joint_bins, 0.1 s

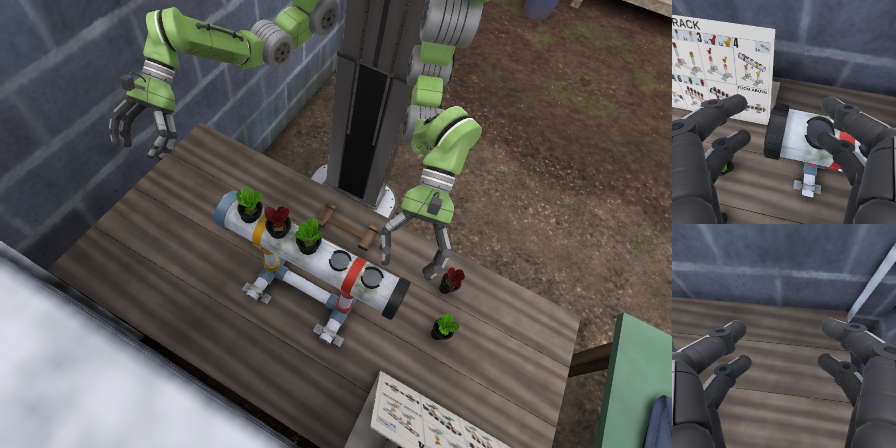R joints 17 -25 94 59 46 -93 99, 630 -288 1136, 78 9 -62, 11 -99 0, 65, tips 19 -40 147, 18 41 147, -18 41 147, -18 -41 147. L joints 20 -13 75 79 44 -108 117, 609 341 1165, 78 12 -62, 15 -99 -1, 65, tips 18 41 146, 18 -41 146, -18 -40 146, -18 41 146. Torso joints 734. Base. Camera 953 307 1825, -46 -16 -87, -46 88 8

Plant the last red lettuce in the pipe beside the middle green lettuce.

129 130 127 126 129 128 127 133 128 128 128 128 128 128 128 128 128 128 128 128 126 128 128 128 126 128 129 133 128 128 128 128 128 128 128 128 128 128 128 128 128 120 147 128
